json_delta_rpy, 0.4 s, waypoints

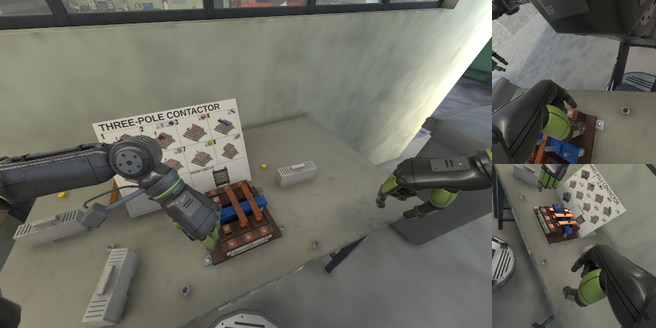R 334 -276 213, 0 0 -100, 43 90 0, 18, tips 15 24 124, 15 70 125, 6 44 74, -10 40 66, -21 39 60. L 265 123 131, 1 0 -100, 40 92 0, 17, tips 15 -24 125, 15 -69 125, 6 -43 74, -10 -40 66, -22 -39 59. Base. Camera 101 8 535, 72 7 -69, 9 -100 0

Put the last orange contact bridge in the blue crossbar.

{"right": {"position": {"x": 0.7, "y": 0.8, "z": 0.0}, "rotation": {"roll": -0.1, "pitch": 0.1, "yaw": 0.0}, "thumb": {"thumb_x": 0.1, "thumb_y": -0.1, "thumb_z": 0.0}, "index": {"index_x": -0.3, "index_y": -0.8, "index_z": -0.1}, "middle": {"middle_x": -0.4, "middle_y": 0.2, "middle_z": -0.4}, "ring": {"ring_x": 0.0, "ring_y": 0.1, "ring_z": 0.0}, "little": {"little_x": 0.3, "little_y": -0.1, "little_z": 0.0}}, "left": {"position": {"x": 0.6, "y": 0.7, "z": -0.3}, "thumb": {"thumb_x": 0.7, "thumb_y": 0.5, "thumb_z": 0.0}, "index": {"index_x": -0.1, "index_y": -0.2, "index_z": 0.3}, "middle": {"middle_x": 0.0, "middle_y": -0.7, "middle_z": 0.4}, "ring": {"ring_x": 0.0, "ring_y": -0.1, "ring_z": -0.6}, "little": {"little_x": 0.2, "little_y": 0.0, "little_z": 0.0}}, "base": {"forward": -21.3, "left": 50.2, "turn_left": -8.8}}
